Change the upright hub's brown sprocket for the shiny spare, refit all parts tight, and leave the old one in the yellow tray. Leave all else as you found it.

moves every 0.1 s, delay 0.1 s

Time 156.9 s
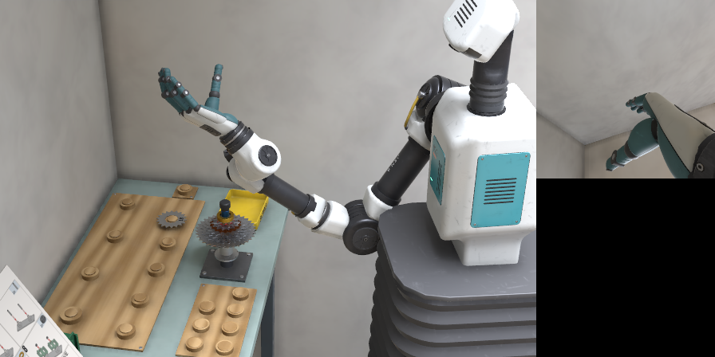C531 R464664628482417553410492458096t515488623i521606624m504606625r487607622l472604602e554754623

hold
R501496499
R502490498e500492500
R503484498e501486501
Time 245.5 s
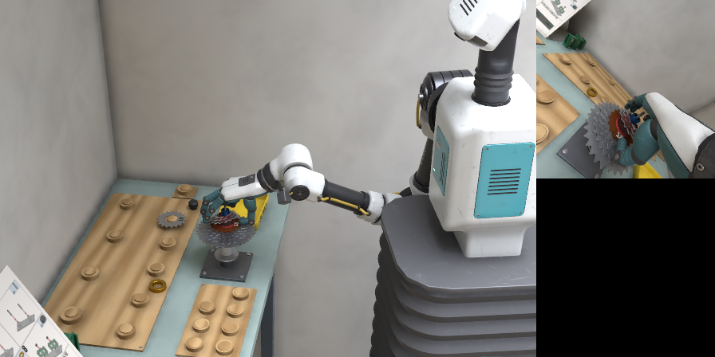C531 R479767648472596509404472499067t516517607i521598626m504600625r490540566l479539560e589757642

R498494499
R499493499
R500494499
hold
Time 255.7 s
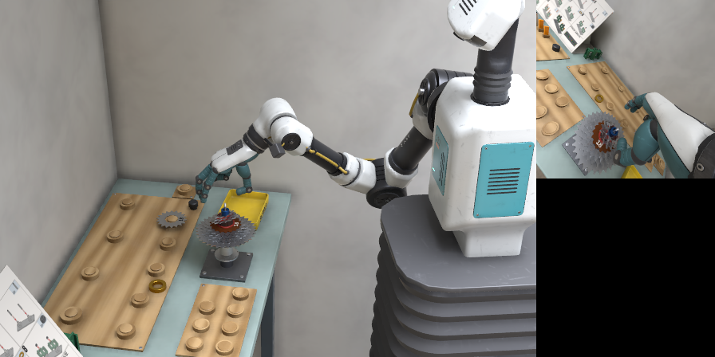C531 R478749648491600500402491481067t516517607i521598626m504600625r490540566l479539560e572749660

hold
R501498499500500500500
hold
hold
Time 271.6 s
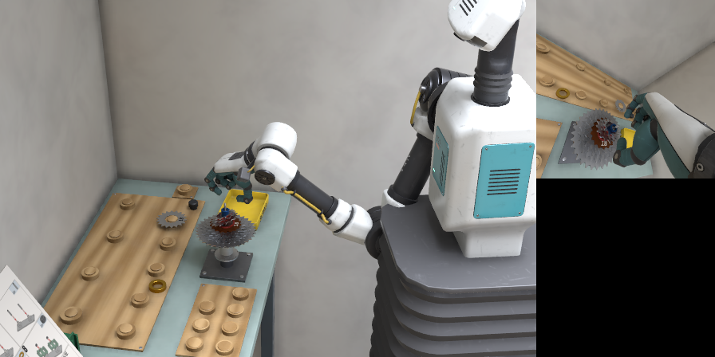C531 R480749646494598516414486550024t516517607i521569612m506542582r490540566l479539560e565753615

Ri500503504m500510512
Ri500504504m500511512
Ri500505504m500513511
Ri500505504m499514510
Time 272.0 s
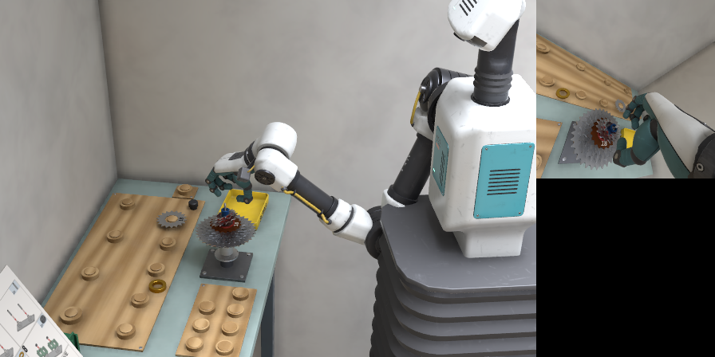C531 R480749646494598516414486550031t516517607i521571617m505554599r490540566l479539560e565753615

Ri500506503m499515509
Ri500506503m499517508
Ri500506503m500515506
Ri500506502m500512505
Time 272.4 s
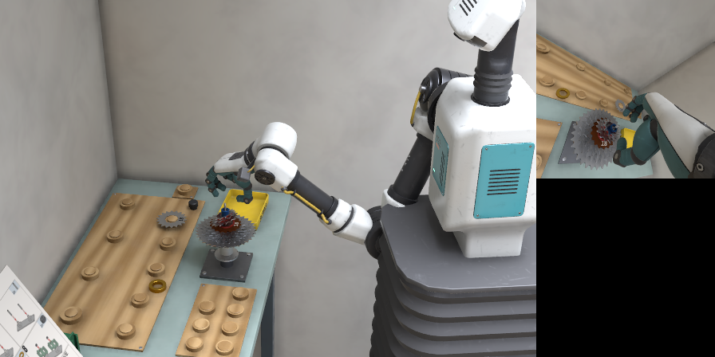C531 R480749646494598516414486550045t516517607i521580623m504575612r490540566l479539560e565753615

R501499499500498500500i500507502m500508505
R502501500500494500500i500507501m500506504
R502502501499488500500i500507501m500506504
R502504501499483500500i500507501m500506504
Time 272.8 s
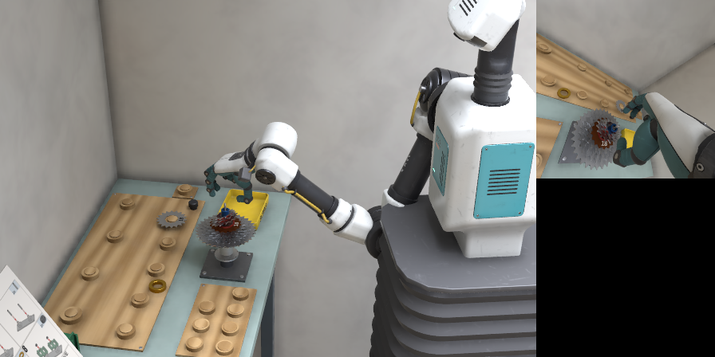C531 R480750646493598516413486547054t516517607i521587625m504585618r490540566l479539560e566753616

R502505501500480499500i500506501m500506504
R502507501500479499500i500506500m500506503
R501509501500481499500i500504500m500506503
R501513500499484500500m500507503
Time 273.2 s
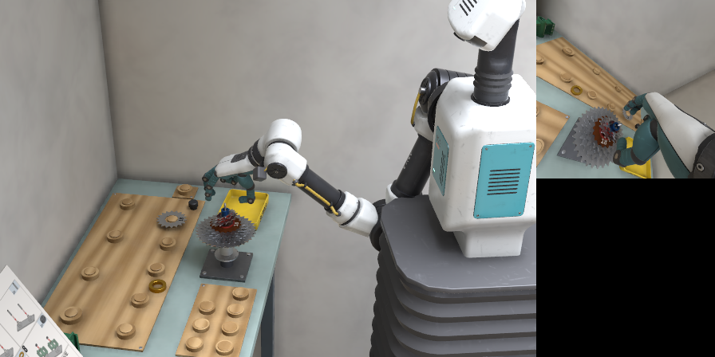C531 R480752647491599514404487525062t516517607i521596626m504593623r490540566l479539560e570755627

R501517500500489500500m500505502
R501521499
R500520499500498500500
R499515499
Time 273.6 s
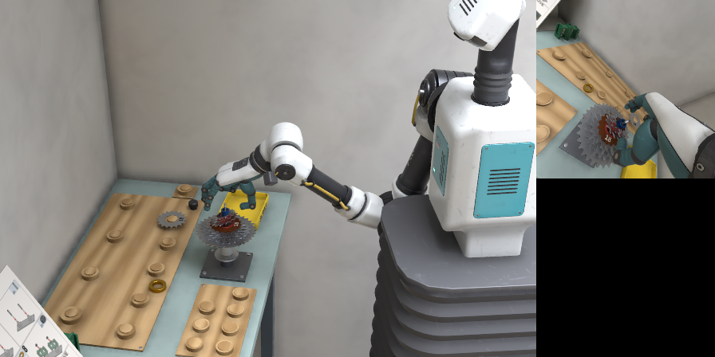C531 R480759648489599512401488510067t516517607i521598626m504600625r490540566l479539560e576756635

R498508500
R499503499
hold
hold
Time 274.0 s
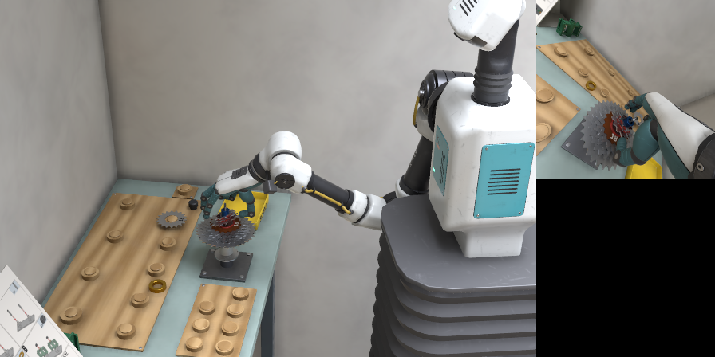C531 R480763648489599512401488509067t516517607i521598626m504600625r490540566l479539560e578757636

hold
R499499500
R497499500
R496499500
R497498499
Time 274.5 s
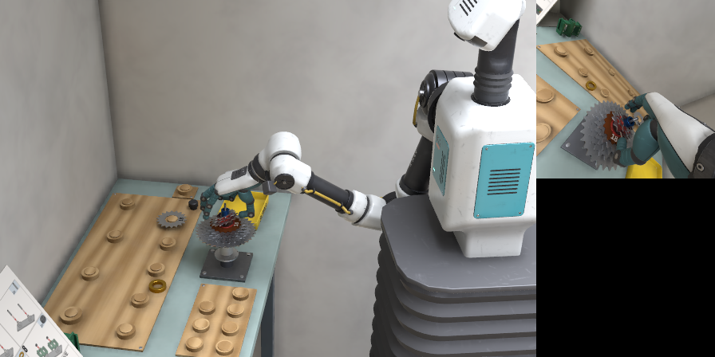C531 R479764648489599512401488509067t516517607i521598626m504600625r490540566l479539560e578757636

R498497499
R498496499
R498496499
hold
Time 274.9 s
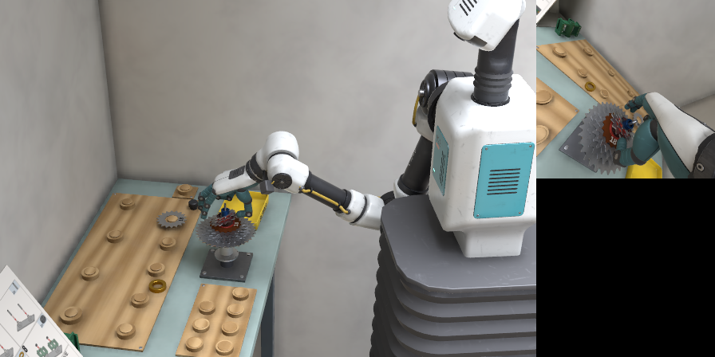C531 R478763648489599512401488509067t516517607i521598626m504600625r490540566l479539560e576757636

R499497499
hold
hold
hold
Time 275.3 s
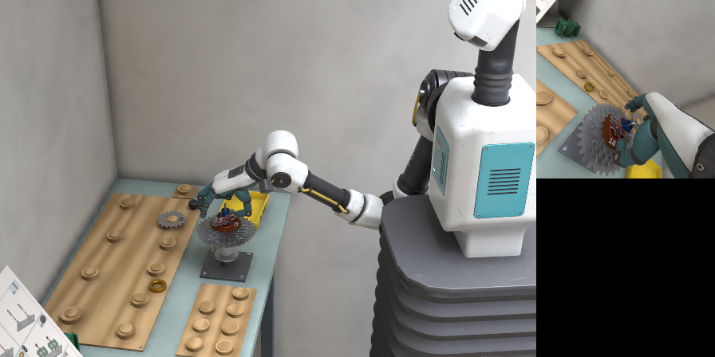C531 R478763648489599512401488509068t516516607i521598626m504600625r490540566l479539560e576756636

hold
R499499499
R499500499
R499501499
R500503499
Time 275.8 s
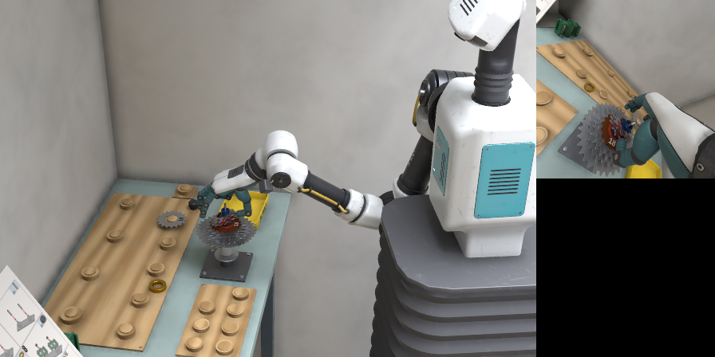C531 R478763648489599512401488509068t516516607i521598626m504600625r490540566l479539560e576756636

hold
R499502499
hold
hold
